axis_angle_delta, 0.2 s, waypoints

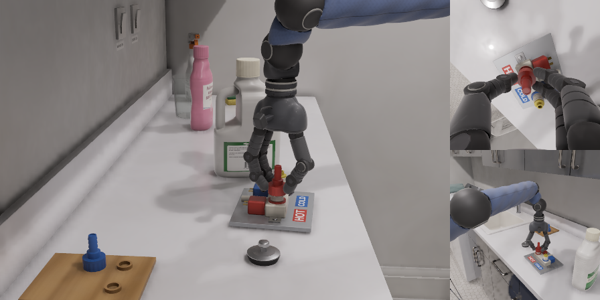R 748 -329 82, 0 0 -100, 94 -34 0, 27, tips 0 -25 176, 15 25 178, -15 25 178. Base. Camera 506 693 469, 31 -90 -29, -94 -33 0

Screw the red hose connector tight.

position: -0.1 0.1 0.1; rotation: 0.02 0.02 -1.00 2.5; gripper: 2.6; thumb: 0.0 -0.1 0.0; index: 0.0 0.1 0.0; middle: 0.0 0.1 0.0
base: 0.0 0.0 0.0
